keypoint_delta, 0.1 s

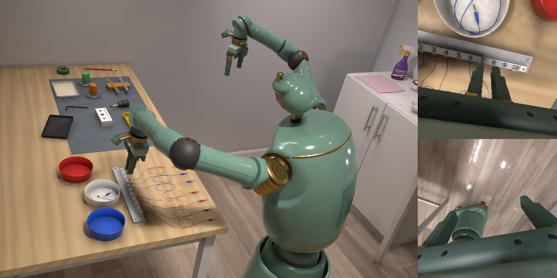R 249 855 1944, 0 100 0, 50 0 87, 110. L -121 1034 1348, -14 99 -6, -40 0 92, 15. Camera 1912, 9 54 84, 99 -16 0

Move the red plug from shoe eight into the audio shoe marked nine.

R499501501 L516525520498500499498500499
